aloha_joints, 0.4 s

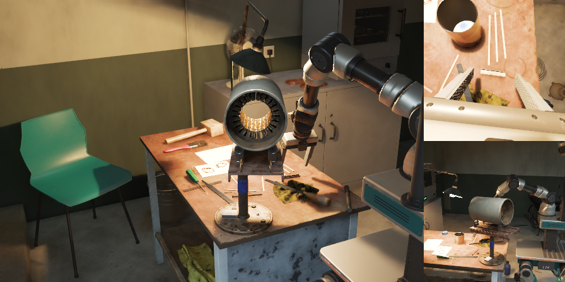R joints -24 62 -25 91 -114 -13 -38, 660 40 69, 41 -6 -91, -15 -99 0, 98. Torso joints 274. Camera -844 960 868, 87 -33 -37, -37 -93 -4
[-0.426, 1.085, -0.444, 1.597, -1.988, -0.234, -0.660, 0.77, 0.274]

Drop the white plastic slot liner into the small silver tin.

[-0.400, 1.205, -0.431, 1.483, -1.967, -0.227, -0.641, 0.75, 0.274]
